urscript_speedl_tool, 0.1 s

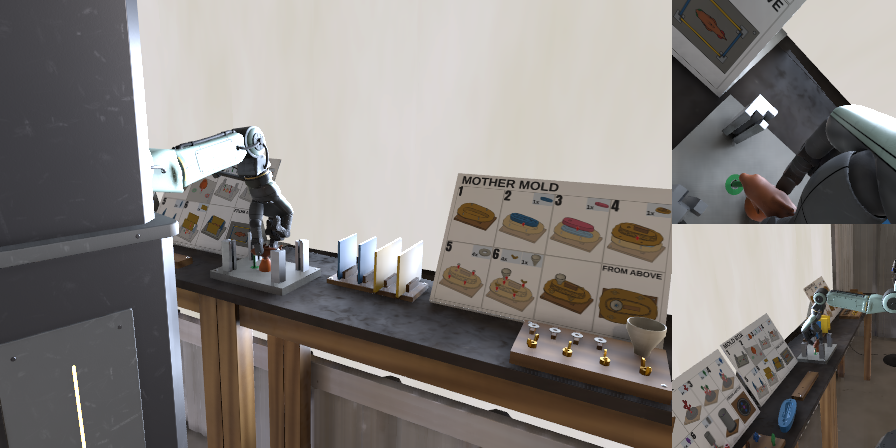R -168 330 1108, -4 94 -35, 49 32 81, 13, tips 20 34 149, 21 79 150, 8 53 79, -13 50 70. Base. Camera 402, 0 23 97, 100 -1 0

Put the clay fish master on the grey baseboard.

speedl(in_tool([0.000, 0.000, 0.000, 0.00, 0.00, 0.00]), a=5)
rq_move(220)
set_thumb([-0.001, -0.027, 0.000])
set_index([-0.005, 0.023, 0.000])
set_middle([0.000, 0.000, 0.000])
set_ring([0.000, 0.000, 0.000])
set_base([0.000, 0.000, 0.00])
